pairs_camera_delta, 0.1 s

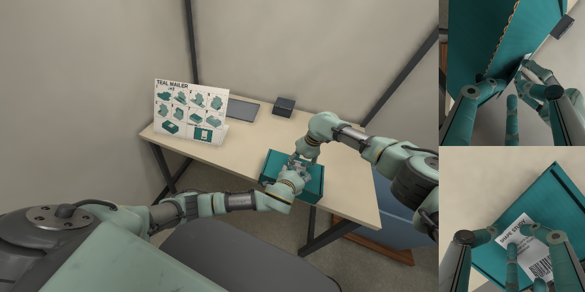R 346 65 735, 3 57 82, -19 81 -55, 30, tips 0 -23 147, 20 11 146, -19 11 146. L 309 112 667, 60 -17 78, -57 -77 27, 20, tips 0 18 147, 16 -9 147, -15 -9 146. Base. Camera 675, 0 -69 -73

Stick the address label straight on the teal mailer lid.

R: position x=+0 y=+5 z=+5 rotation rx=+0.2 ry=-0.1 rz=+0.1 grip=+3 thumb thumb_x=+0 thumb_y=+1 thumb_z=+0 index index_x=+3 index_y=+1 index_z=+2 middle middle_x=-2 middle_y=+0 middle_z=+1 | L: position x=-2 y=+5 z=-4 grip=+1 thumb thumb_x=+0 thumb_y=+0 thumb_z=+0 index index_x=-1 index_y=-1 index_z=+0 middle middle_x=+0 middle_y=+0 middle_z=+0 | base forward=+0 left=+0 turn_left=+0.0
